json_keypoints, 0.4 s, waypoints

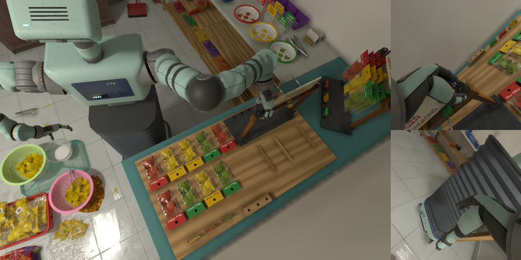R 62 -379 742, 1 0 -100, -50 87 -1, 81, tips 13 -10 103, 18 89 104, 3 90 105. L 254 580 1084, -1 0 -100, -93 -37 1, 22, tips 14 -22 104, 18 -58 105, 3 -55 105. Base. Camera 580 240 1749, -39 10 -91, 16 99 4
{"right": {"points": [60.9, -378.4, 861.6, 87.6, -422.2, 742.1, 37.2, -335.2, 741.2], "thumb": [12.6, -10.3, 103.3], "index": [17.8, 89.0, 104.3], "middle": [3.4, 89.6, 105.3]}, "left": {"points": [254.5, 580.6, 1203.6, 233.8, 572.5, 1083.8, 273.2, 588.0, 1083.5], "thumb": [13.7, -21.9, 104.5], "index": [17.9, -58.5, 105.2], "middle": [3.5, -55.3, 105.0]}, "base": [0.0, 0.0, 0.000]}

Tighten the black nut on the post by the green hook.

{"right": {"points": [61.7, -377.9, 861.6, 88.3, -421.9, 742.1, 37.9, -334.8, 741.2]}, "left": {"points": [256.0, 581.3, 1202.9, 244.4, 587.9, 1082.8, 268.2, 574.4, 1082.9], "thumb": [13.6, -35.1, 100.8], "index": [17.9, -50.2, 103.6], "middle": [3.5, -52.4, 104.1]}}
